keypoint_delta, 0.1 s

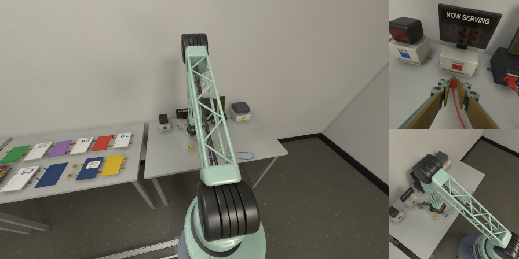R -69 846 888, -22 68 70, 95 0 30, 20. Base. Camera 911, 0 69 73, 100 0 0

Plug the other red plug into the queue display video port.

R491499504520501508504499500 B500500500
